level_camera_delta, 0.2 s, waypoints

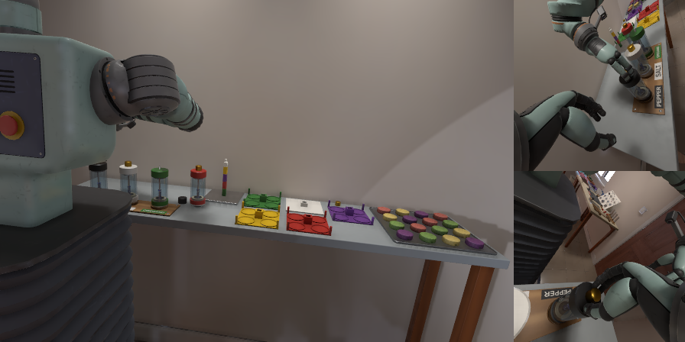R -525 238 963, 0 100 0, -81 0 -59, 27, tips 13 19 105, 21 59 105, 6 59 106. L -671 197 968, 0 100 0, -72 0 -70, 33, tips 13 -17 104, 20 -62 105, 6 -62 105. Base. Camera 1244, 2 24 97, 100 -8 0

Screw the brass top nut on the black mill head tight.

R499500500500432501501t500500500i500500500m500501500 L500500499500500500499t500501500i500500500m500499500 B500500500
